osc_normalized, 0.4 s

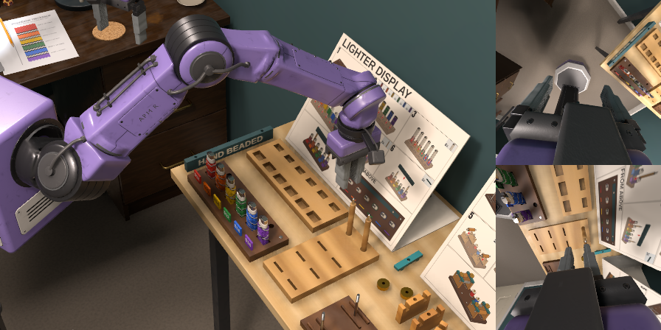R 483 -558 189, 0 0 -100, 90 -44 0, 22. L 491 17 324, 0 0 -100, 4 -100 0, 94. Base. Camera -503 -968 1225, 60 40 -69, 55 -84 0

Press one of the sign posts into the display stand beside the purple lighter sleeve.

[0.010, -0.017, -0.487, 0.000, 0.000, 0.000, 0.54, 0.000, 0.000, 0.000, 0.000, 0.000, 0.000, -1.00, 0.000, 0.000, 0.000]
